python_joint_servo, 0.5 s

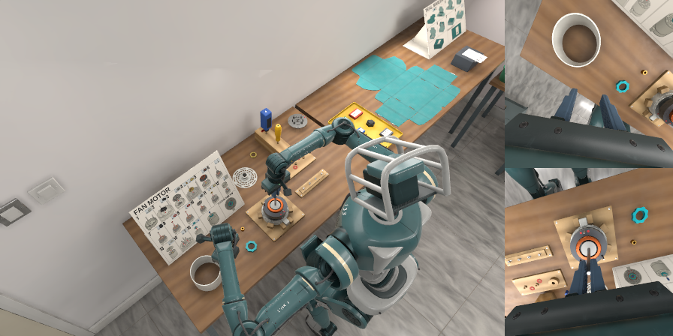R joints 97 -3 -87 82 -84 93 -94, 402 104 961, 0 0 -100, 1 100 0, 7. L joints 122 93 -110 122 -85 102 -128, 320 414 961, 0 0 -100, 39 -92 0, 43. Torso joints 337. Base. Camera -100 600 2147, 46 -35 -82, -66 -75 -4
right.servo_j([1.693, -0.051, -1.527, 1.428, -1.458, 1.624, -1.649])
right.gripper.move(0.007)
left.servo_j([2.128, 1.628, -1.911, 2.123, -1.482, 1.773, -2.234])
left.gripper.move(0.043)
torso.move(0.337)
base.move(0.000, 0.000, 0.000)

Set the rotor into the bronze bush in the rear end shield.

right.servo_j([1.675, -0.050, -1.543, 1.435, -1.475, 1.606, -1.645])
right.gripper.move(0.000)
